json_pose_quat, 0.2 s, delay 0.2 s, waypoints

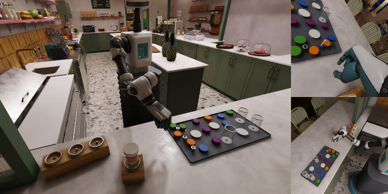R 617 -207 118, 0 0 -100, 85 53 0, 9, tips 15 30 124, 15 64 125, 6 44 75, -10 40 66, -22 39 59. Base. Camera 1051 -531 580, -77 42 -48, 49 87 -2
{"arm": {"position": [0.617, -0.207, 0.118], "rotation": [0.003, 0.484, 0.875, -0.001], "gripper": 0.009, "thumb": [0.015, 0.030, 0.124], "index": [0.015, 0.064, 0.125], "middle": [0.006, 0.044, 0.075], "ring": [-0.010, 0.040, 0.066], "little": [-0.022, 0.039, 0.059]}, "base": [0.000, 0.000, 0.000]}

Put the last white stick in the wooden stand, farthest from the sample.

{"arm": {"position": [0.645, -0.117, 0.111], "rotation": [0.002, 0.411, 0.911, -0.001], "gripper": 0.011, "ring": [-0.010, 0.040, 0.065], "little": [-0.021, 0.039, 0.060]}}
